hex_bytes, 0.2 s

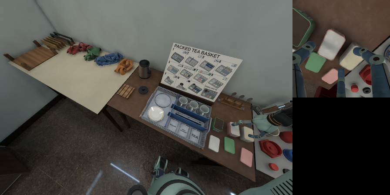R 622 613 160, 0 100 0, 94 0 -35, 84, tips 0 -71 147, 34 20 150, -34 20 151. Base. Head 28 58. Camera 698, 0 85 53, 100 0 0

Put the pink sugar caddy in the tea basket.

8008008008008008008A38008008007937C17EE86D7C17EE800800800800800
